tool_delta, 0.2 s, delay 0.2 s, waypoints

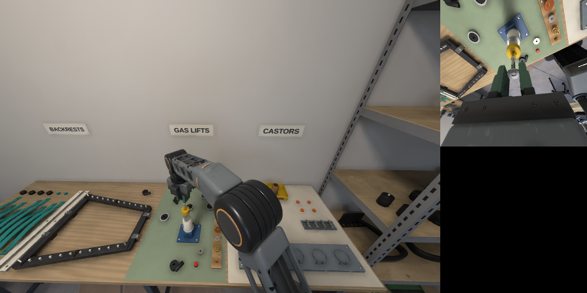R -157 494 439, -1 100 0, 91 1 -40, 21. Base. Camera 766, 0 49 87, 100 0 0

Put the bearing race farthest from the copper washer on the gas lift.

R500500504501500500479 B501500500
